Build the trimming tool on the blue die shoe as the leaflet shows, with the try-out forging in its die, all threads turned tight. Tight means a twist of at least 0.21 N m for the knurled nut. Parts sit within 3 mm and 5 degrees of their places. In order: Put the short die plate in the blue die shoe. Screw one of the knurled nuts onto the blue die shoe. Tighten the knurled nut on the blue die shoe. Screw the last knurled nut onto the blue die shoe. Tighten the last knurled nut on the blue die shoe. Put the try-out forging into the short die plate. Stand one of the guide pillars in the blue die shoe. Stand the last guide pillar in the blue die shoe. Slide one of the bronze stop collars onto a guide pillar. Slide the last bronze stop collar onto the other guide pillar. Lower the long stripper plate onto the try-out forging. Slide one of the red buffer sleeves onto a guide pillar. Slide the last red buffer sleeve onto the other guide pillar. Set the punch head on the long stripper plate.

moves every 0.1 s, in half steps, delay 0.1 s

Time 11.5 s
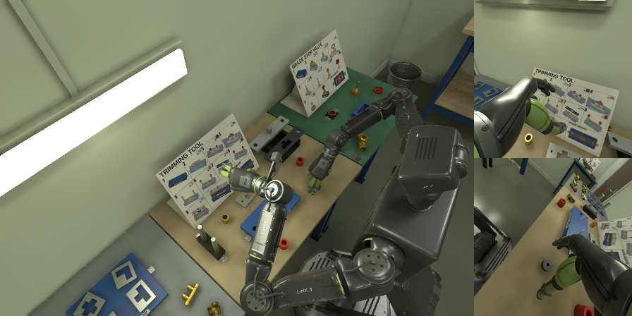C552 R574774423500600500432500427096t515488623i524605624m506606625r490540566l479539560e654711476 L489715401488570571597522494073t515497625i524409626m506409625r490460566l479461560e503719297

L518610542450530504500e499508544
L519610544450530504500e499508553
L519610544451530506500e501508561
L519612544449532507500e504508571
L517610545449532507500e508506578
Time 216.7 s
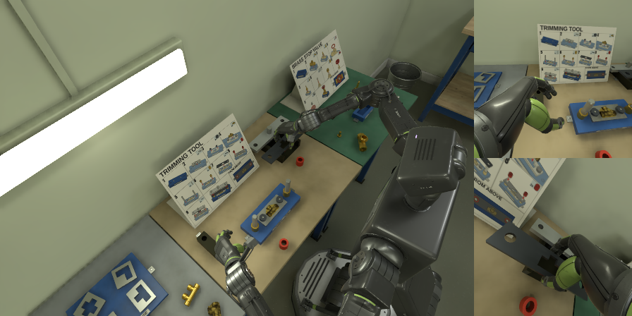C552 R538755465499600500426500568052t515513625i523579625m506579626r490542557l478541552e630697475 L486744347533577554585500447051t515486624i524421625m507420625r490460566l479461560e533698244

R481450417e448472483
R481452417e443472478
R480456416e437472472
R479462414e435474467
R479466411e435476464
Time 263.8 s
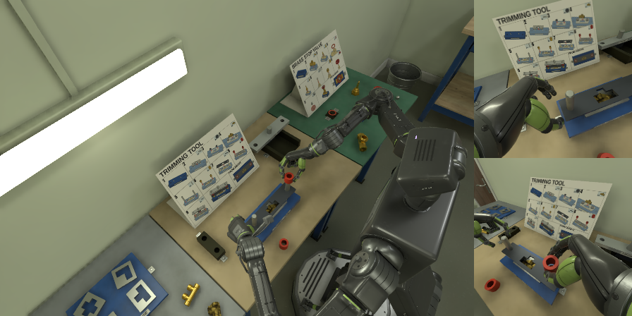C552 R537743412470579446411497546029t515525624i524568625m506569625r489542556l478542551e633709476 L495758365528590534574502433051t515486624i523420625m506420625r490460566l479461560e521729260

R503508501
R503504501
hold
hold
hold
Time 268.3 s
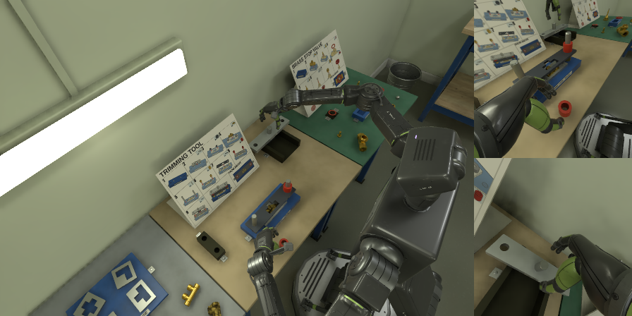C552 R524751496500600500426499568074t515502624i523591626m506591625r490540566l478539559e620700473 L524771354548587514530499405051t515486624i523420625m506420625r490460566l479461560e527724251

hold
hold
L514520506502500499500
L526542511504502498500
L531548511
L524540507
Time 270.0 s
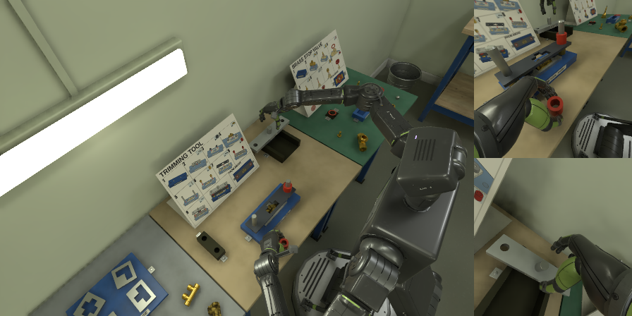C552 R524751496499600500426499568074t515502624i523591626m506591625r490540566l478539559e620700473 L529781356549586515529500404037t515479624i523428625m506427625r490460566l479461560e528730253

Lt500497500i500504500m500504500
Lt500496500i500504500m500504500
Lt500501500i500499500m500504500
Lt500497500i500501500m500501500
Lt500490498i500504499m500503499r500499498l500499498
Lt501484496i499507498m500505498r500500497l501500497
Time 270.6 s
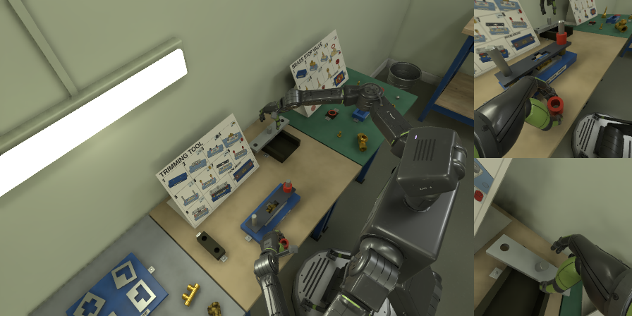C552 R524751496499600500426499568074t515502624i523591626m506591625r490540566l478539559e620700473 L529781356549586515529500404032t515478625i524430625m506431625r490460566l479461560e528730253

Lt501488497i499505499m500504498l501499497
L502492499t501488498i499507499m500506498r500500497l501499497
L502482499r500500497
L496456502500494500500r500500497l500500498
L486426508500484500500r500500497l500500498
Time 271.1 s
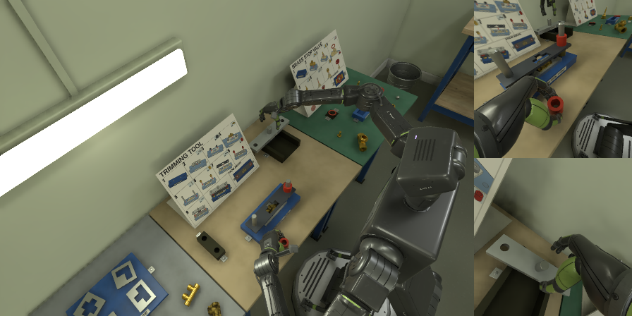C552 R524751496499600500426499568074t515502624i523591626m506591625r490540566l478539559e620700473 L529779356549586515530500405030t515476624i523431625m506432625r490460562l479460555e528729252

L473404512500474500500
L464392517500470500500t501488497r500499497l500499498
L455390522500468500500t501487497l500499498
L449392527499464498500t501485496i499507498m500506498
L437408534499462498500t501484496i499508498m500507498r499499498l500499499
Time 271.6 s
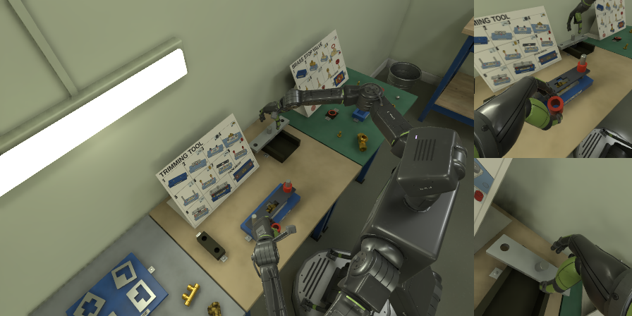C552 R524751496499600500426499568074t515502624i523591626m506591625r490540566l478539559e620700473 L519752362543586527554500416030t515476624i524431625m506432625r490459558l478459552e525722253

L423438542500464500500t501483496i499509498l500499499
L428472539500472500500m500508498r500499499
L450504529500484500500r500498499
L475516516500492500500
L491508505t501486497i499507498m499506498
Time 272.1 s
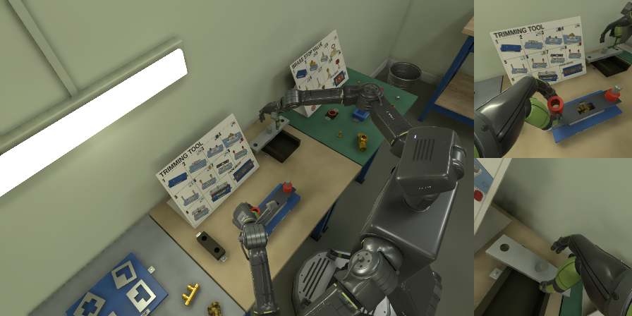C552 R524752496500600500426499568074t515502624i523591626m506591625r490540566l478539559e620700473 L501743372536586537573499432029t515476624i524432625m507432625r490457556l478458551e516730267

Lt501488497
L504498498501500502500i499506498m500505498
hold
hold
hold
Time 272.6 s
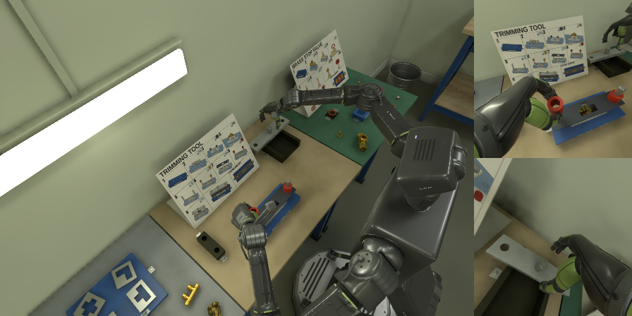C552 R524751496499600500426499568074t515502624i523591626m506591625r490540566l478539559e620700473 L501743372535586537573500432030t515476624i523431625m506432625r490457556l478458551e516730267

L502500499
L504504500498500501500
L505508502497500504500
L506508503497500504500
L505510502
L502510499
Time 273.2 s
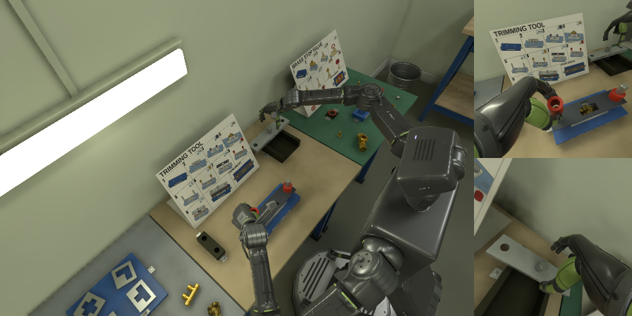C552 R524751496499600500426499568074t515502624i523591626m506591625r490540566l478539559e620700473 L501746372533587536573500432030t515476624i523431625m506432625r490457556l478458551e516731267

L501510497
L502508499
L502506499
hold
hold
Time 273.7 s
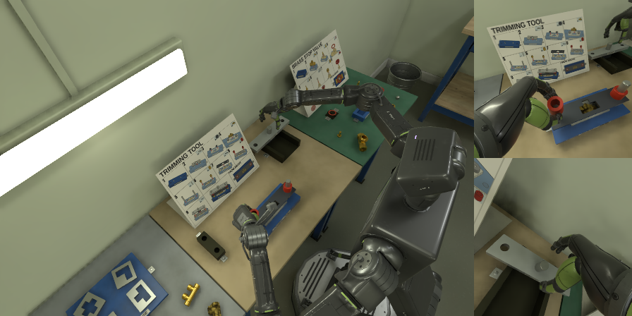C552 R524751496499600500426499568074t515502624i523591626m506591625r490540566l478539559e620700473 L501748372533587536573500432030t515476624i523431625m506432625r490457556l478458551e517731267

hold
hold
hold
L504498500
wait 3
L504514498
L504532498
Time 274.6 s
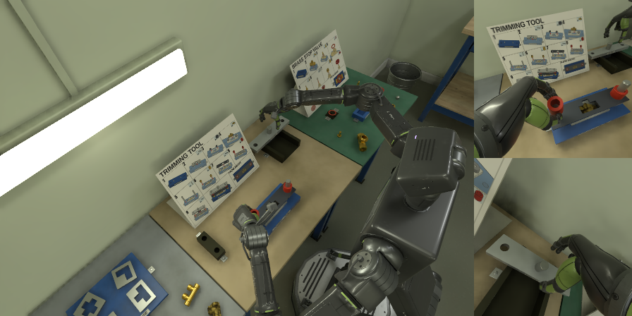C552 R524751496499600500426499568074t515502624i523591626m506591625r490540566l478539559e620700473 L501749372533587536573500432030t515476624i523431625m506432625r490457556l478458551e517731266

L504542498
L502542499
L502536499
L502526499
L504522498
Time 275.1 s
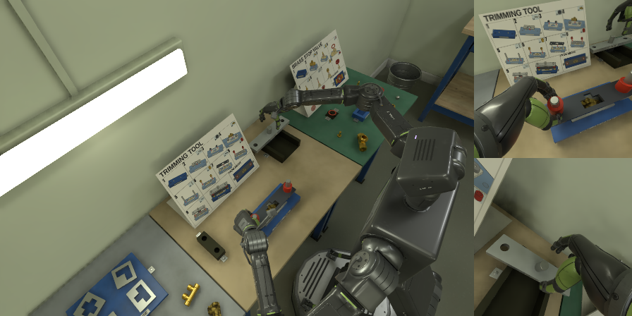C552 R524751496499600500426499568074t515502624i523591626m506591625r490540566l478539559e620700473 L502759372533587536573500432030t515476624i523431625m506432625r490457556l478458551e520734265

L502520499
L502512499
L502502499
hold
Lt502488497i500506499
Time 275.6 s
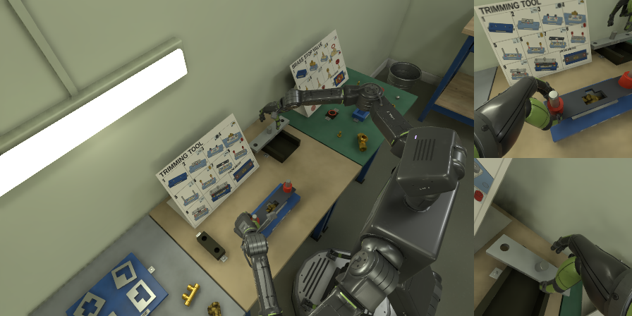C552 R524751496499600500426499568074t515502624i523591626m506591625r490540566l478539559e620700473 L502763372533587536573500432030t515476624i523431625m506432625r490457556l478458551e521735264

R502500499 Lt502491498i500504499m500504498
R499520498 Lt500497500i500501500m500501500
R496542497 Lt499501500i499499500m500499500
R498556496500502500500 Lt499503500i499497500m500497500
R501558497e489520497 Lt500505500i500495500m500495500
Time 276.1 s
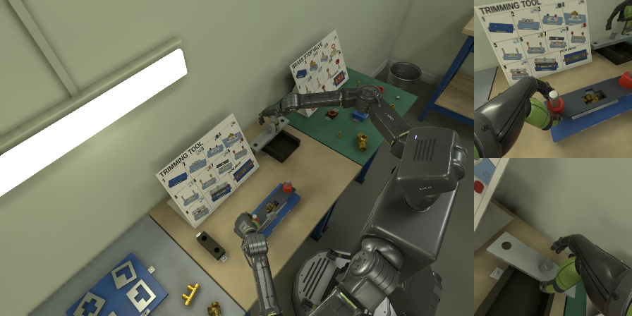C552 R523758495500600500426499568074t515502624i523591626m506591625r490540566l478539559e619702473 L502763371533587536573500432032t515477625i524430625m506430625r490457556l478458551e521735264

R502552499500500500500 Lt500508500i500492500m500491500r500502504l500502504
R502542499 Lt500506500m500493500l500501503
R504524498 Lr500502507l501502506
Lr500500504l500500503
Lr500500504l500500503
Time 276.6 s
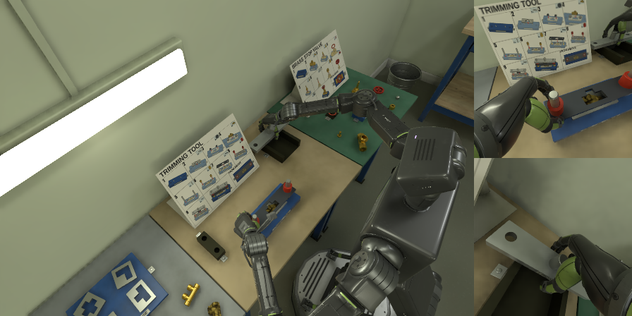C552 R523769495500600500427500568074t515502624i523591626m506591625r490540566l478539559e617707473 L502763372533587536573500432048t515485624i523422625m507422625r490459562l478460556e521735264

Lr500500502l500500502
Lr500500502
Lr500500502
Rt500505500i500496500m501495500 Lt500501500i500499500m500499500l501500501
Lr500501501
Rt500505500i500496500m500495500 Ll500501501
Rt500505500i500496500m500495500 Ll500501501
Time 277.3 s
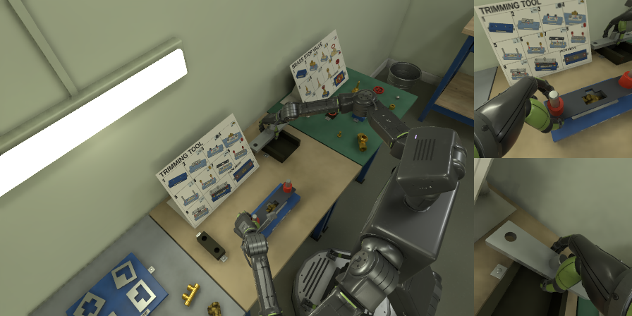C552 R523769495500600500427500568066t515506624i523588626m507587625r490540566l478539559e617707473 L502763371533587536573500432050t515486624i523421625m507421625r490459566l479460559e521735264

Ri500496500m500495500
Rt500504500i500496500m500495500
Rt500504500i500496500m500495500
Rt500504500i500496500m500500501
Rt500499500i500495500m500501500
Rt500506500i500498500m500496500
Rt501522497i499490499m500488498r500501498l501501498
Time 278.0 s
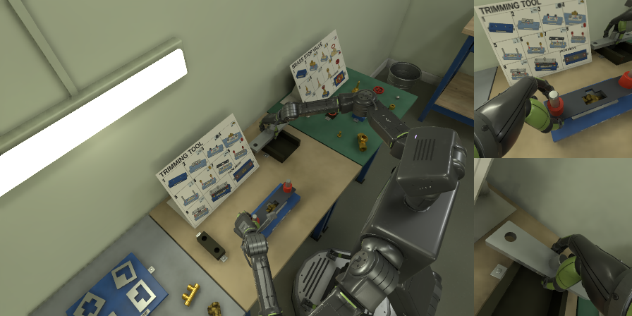C552 R523769495500600500427500568056t515511624i524581626m506583626r490540566l478539559e617707473 L502763372533587536573500432050t515486624i523421625m507421625r490460566l478461560e521735264

Rt503537491i499483497m499481495r500500497
R502494499t503541488i499480496m499480494l501501497 L496484493
R502488499t504542487i498478495m499478493r500500497 L487460484
R502478499r500500497l501500498 L479446470502498499500
R500468500l500500498 L474446455506492494500
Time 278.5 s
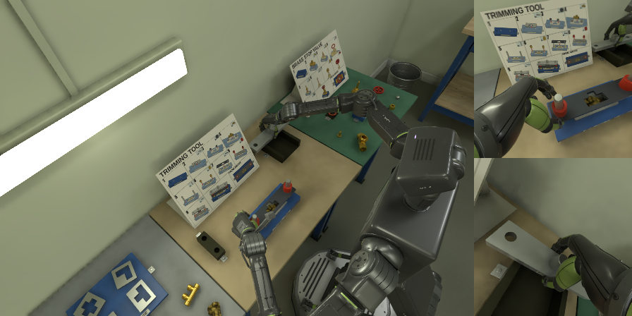C552 R523769495501600500427501568052t515514625i523580625m506580625r490540562l479540556e617707473 L499757369533587536574500432050t515486624i523421625m507421625r490460566l478461560e521731262

R500458500i499478496r500500497l500500498 L466446437511486492500
R501454497 L462450421513484491500
R507436487r500501497l500501498 L460454417512484489500
R514416475 L460458422514484488500
R520406462e520458503 L471472443511486492500e530410472
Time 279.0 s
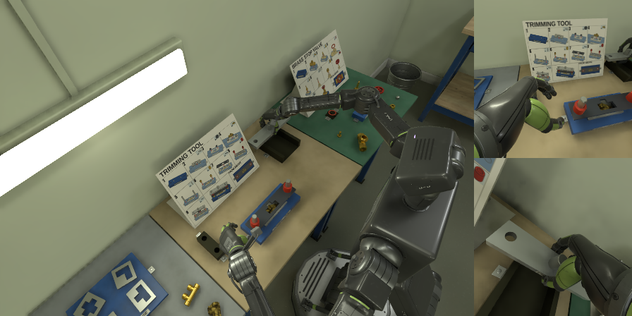C552 R524756493500600500427500568052t516514625i524580625m506581625r490541558l478541553e620702474 L488744350535579550583499444050t515486624i523421625m507421625r490460566l478461560e530705246

R528406451t503541487r500501498l500501498e524456503 L489494472505492497500
R530408445e523458501 L501506493
R529410439e520458499
R527420431r500501499e512462496
R523426420e503464494
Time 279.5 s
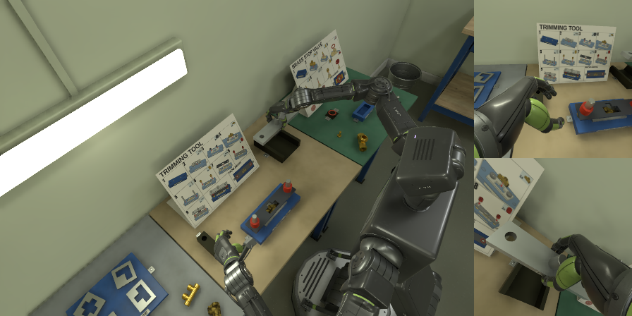C552 R531737480499600500427499568052t516514625i524580625m506580625r490542556l478542551e626693474 L486744347534577553585499447050t515486624i523421625m507421625r490460566l478461560e532700245

R517440409e491470491 L505498497
R510456404e478474489
R504470398e467474486
R500482398e458476482
R499488396e452478478
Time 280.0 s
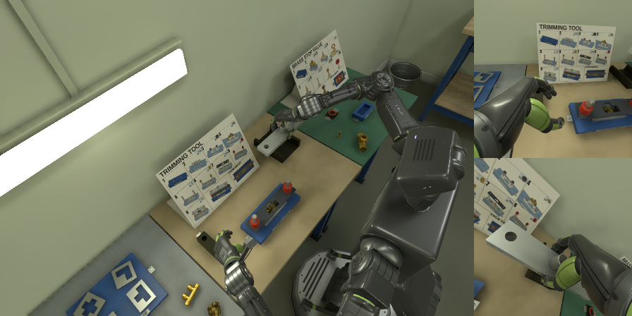C552 R534727454500600500427500568052t516514625i524580625m506580625r490542556l478542551e623685472 L486744347534577553585499447050t515486624i523421625m507421625r490460566l478461560e532700245

R500490398e445480473
R497490397e443478469
R497492397e437478463
R493494399e434482458
R488500402e431486451
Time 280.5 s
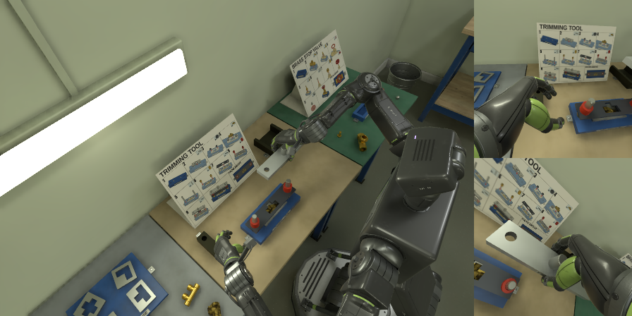C552 R532727426500600500426500568052t516514625i524580625m506580625r490542556l478542551e608680464 L486744347534577553585499447050t515486624i523421625m507421625r490460566l478461560e532700245

R481510406500500500500e427492444
R473518408e427498440
R465526414e427510437
R458534423e431518435
R462536438e445520443
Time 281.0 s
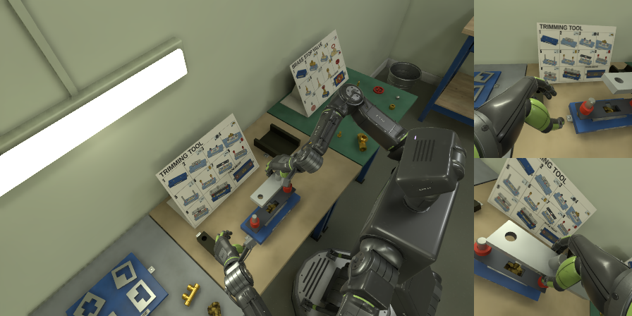C552 R524734401501600500427500568052t516514625i524580625m506580625r490542556l478542551e588679449 L486744347534577553585499447050t515486624i523421625m507421625r490460566l478461560e532700245

R475534459e462520459
R491522480e479516477
R501504493e493504490
hold
Rt502542487
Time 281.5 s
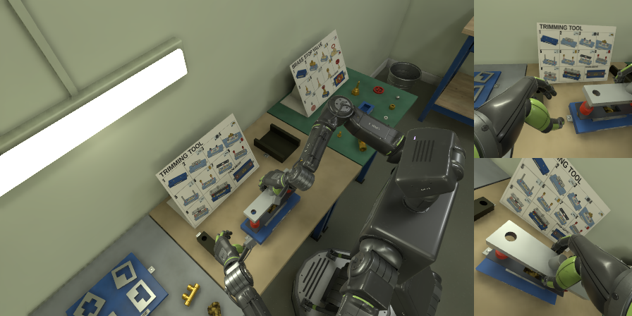C552 R519743393500600500427500568052t516514625i524580625m506580625r490542556l478542551e579684440 L486744347534577553584499446050t515486624i523421625m507421625r490460566l478461560e532700245

R503490501
hold
R503490501501500502500
hold
hold
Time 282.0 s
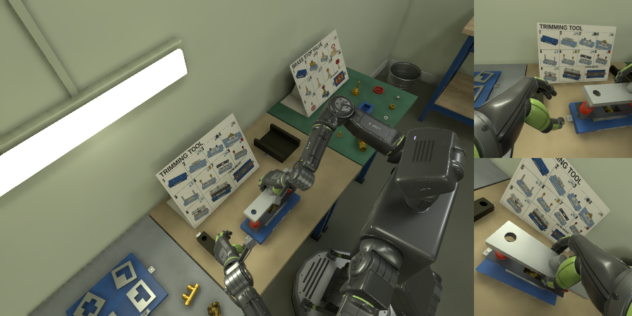C552 R519743393500600500426500568052t515514625i524580625m506581625r490542556l478542551e579684440 L486744347534577553585499447050t515486624i523421625m507421625r490460566l478461560e532700245

hold
hold
R504488500 L505496502
hold
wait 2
R505498497499502498500
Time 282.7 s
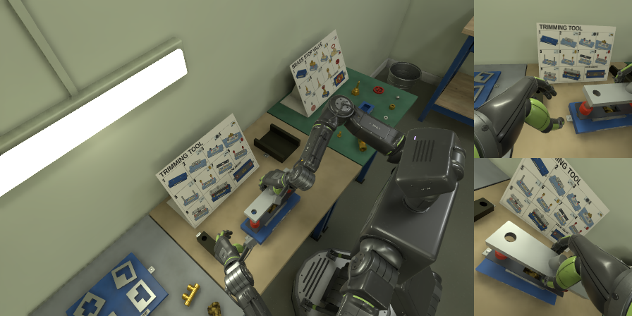C552 R519742393500600500426500568052t515514625i524580625m506581625r490542556l478542551e579684440 L486744347534577553584499447050t515486624i523421625m507421625r490460566l478461560e532700245

R508506494498502496500
R508502494498502496500
R506494499
hold
hold
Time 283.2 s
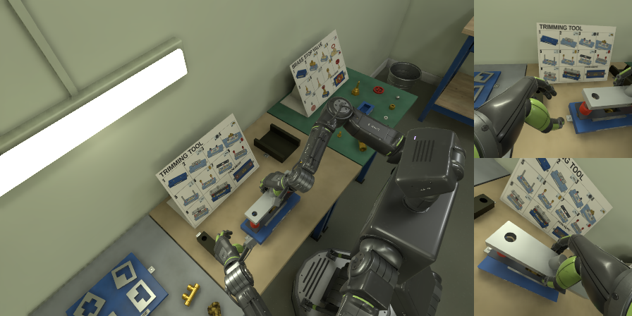C552 R520744392502600499428502569052t515514625i524580625m506581625r490542556l478542551e579685439 L486744347534577553585499447050t515486624i523421625m507421625r490460566l478461560e532700245

hold
hold
R502490499
R502492499
R502494499498498501500
R504498500
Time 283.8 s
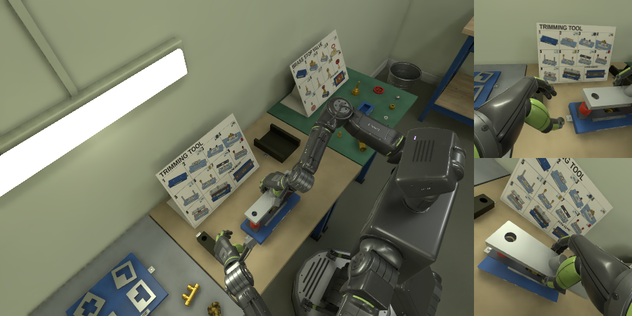C552 R519745392502600498427502568052t515514625i524580625m506581625r490542556l478542551e579685439 L486744347534577553585499447050t515486624i523421625m507421625r490460566l478461560e532700245

R504498500
R504498500
R503498501
R503502501
R503502501
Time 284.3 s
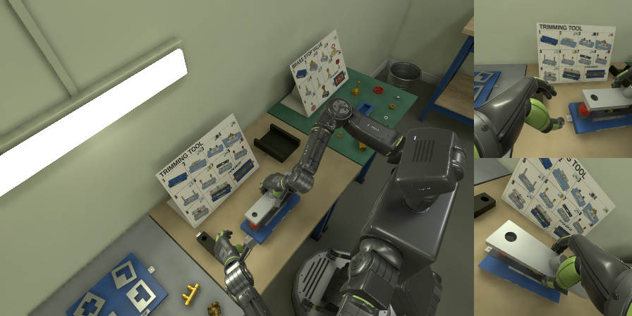C552 R519747392502600498427503568052t515514625i524580625m506581625r490542556l478542551e578686440 L486744347534577553584499447050t515486624i523421625m507421625r490460566l478461560e532700245

R504502500
R504500498
R504500498
R503500501
R503502501
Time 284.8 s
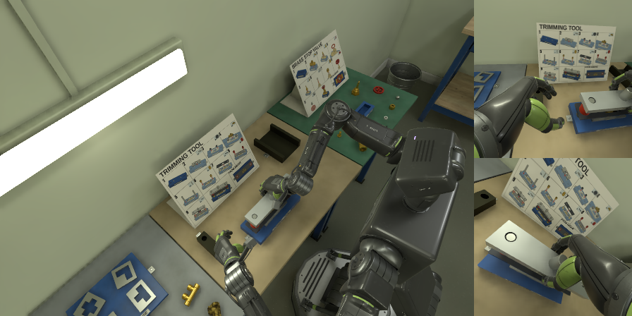C552 R519750391502600498427503568052t515514625i524580625m506581625r490542556l478542551e578689440 L486744347534577553585499447050t515486624i523421625m507421625r490460566l478461560e532700245

R504502500
R504502500t504542487i498478496m500478494
R504500500
R503500501
R502498499
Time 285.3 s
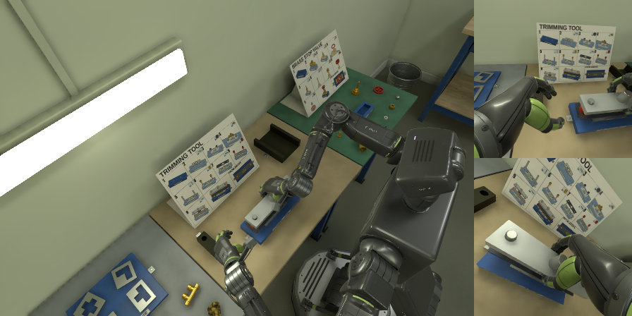C552 R519754392502600498427503568052t515514625i524580626m507581626r490542556l478542551e577691440 L486744347534577553585499447050t515486624i523421625m507421625r490460566l478461560e532700245

R502498499
R504498500
R503490501
R503490501
hold
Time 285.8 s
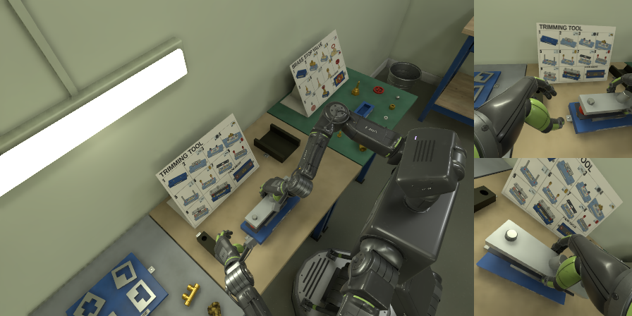C552 R519754392502600498427502568052t515514625i524580626m507581626r490542556l478542551e577691440 L486744347534577553584499447050t515486624i523421625m507421625r490460566l478461560e532700245

hold
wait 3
R504490500502500499500
R504488500
R503488501504500500500
R504488503504500500500
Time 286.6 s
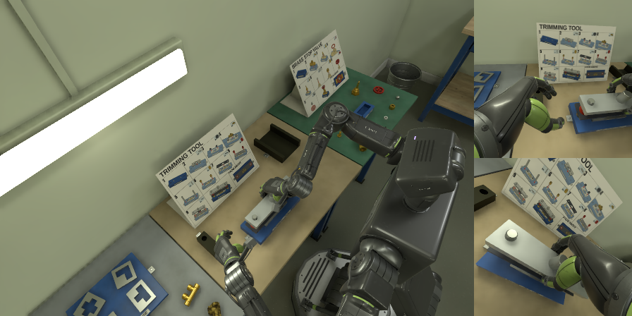C552 R519754392502600499427502568052t515514625i524580626m507581626r490542556l478542551e577691439 L486744347534577553585499447050t515486624i523421625m507421625r490460566l478461560e532700245

R504490503t505542486
R503492501
R503496501
R503496501
R503496501
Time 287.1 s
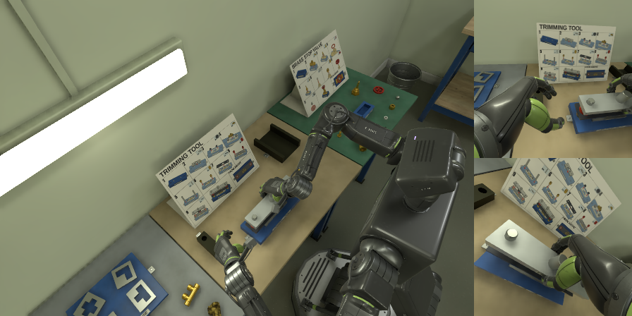C552 R519754392503600501427501568052t516514625i524580626m507581626r490542556l478542551e577691439 L486744347534577553584499447050t515486624i523421625m507421625r490460566l478461560e532700245

R504496500
R504496498
R504498498
hold
R503490501
hold
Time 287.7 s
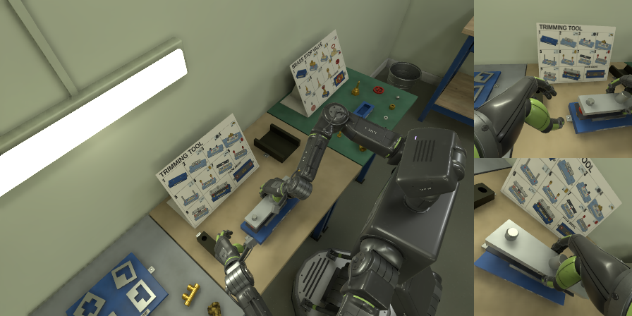C552 R519755392502600501427501568052t516514625i524581626m507581626r490542556l478542551e576691438 L486744347534577553584499447050t515486624i523421625m507421625r490460566l478461560e532700245

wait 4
Rt503537490i498479496m498480494
R504496500t501518497i499491499m499491498
Rt500499500i500501500m500501500
R504494500t500498500i500503500m501503500
R503492501t500496500i500504500m501504500
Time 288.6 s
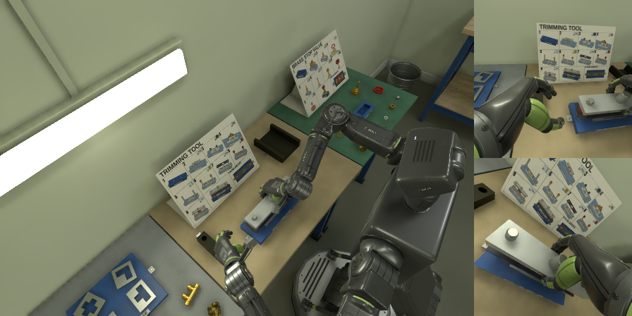C552 R519755392502600501427501568055t516512625i524582626m507582626r490542556l478542551e577691439 L486744347534577553585499447050t515486624i523421625m507421625r490460566l478461560e532700245

Rt500487499i500512500m500512500r500498502l500499501
R503496501t500487499m499511499r500498506l501498505
R503494501t500493500i500505500m499505500l500499504
R503478501m499499499l501498504
R503460501t499502501r500500502l501498503
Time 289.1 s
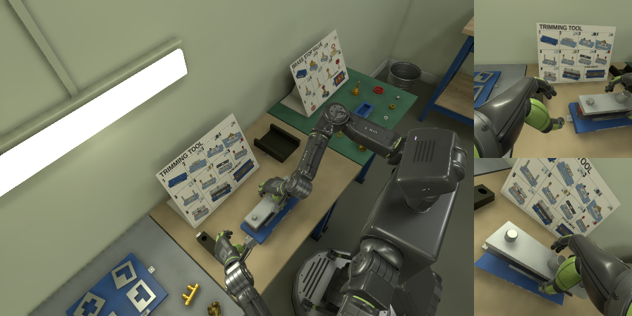C552 R519753392502600501427501568078t516500624i524593626m507593626r490540561l478540555e577691438 L486744347534577553585499447050t515486624i523421625m507421625r490460566l478461560e532700245

R502438499r500500502l501499503
R505426504498500501500r500500502
R519432524493500508500t500501500r500500502
R537444548485502515500r500500502l500500501e558476566
R554456571481502519500r500500502l500500501
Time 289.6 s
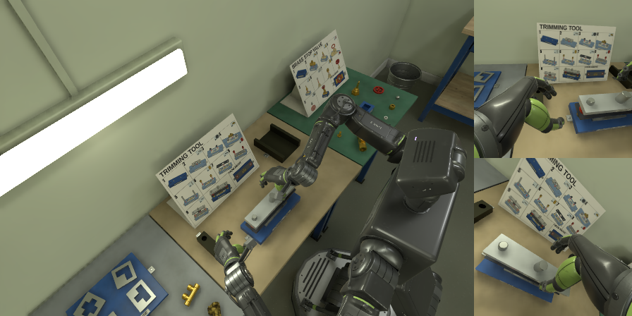C552 R522736396496600496427500569075t515502625i524592626m506591625r490540565l479539558e585682446 L486744346534577553585499447050t515486624i523421625m507421625r490460566l478461560e532700245

R563462584480502522500l500500501
R568466588477502521500
R567466587477502521500
R567468587479502520500e643528571
R566468585478502523500e655534555
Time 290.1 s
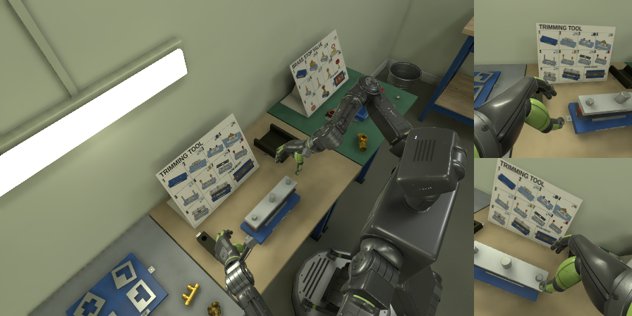C552 R537727417478595478428499570074t515502625i524592626m506591625r490540566l479539559e611686467 L486744347534577553585499447050t515486624i523421625m507421625r490460566l478461560e532700245

R561472580478502523500e650538535
R554480571481504519500
R533498544488502511500
R512512518
R500512504
